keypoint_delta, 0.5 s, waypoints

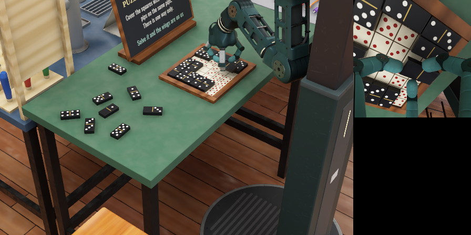R 156 1130 1630, 8 100 2, 80 -5 -60, 33, tips 0 -24 135, 22 13 137, -22 12 137. Base. Camera 1168, 0 64 77, 100 0 0

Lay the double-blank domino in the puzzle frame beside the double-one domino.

R498504501518500488494500505i497498498m503498498 B500500500
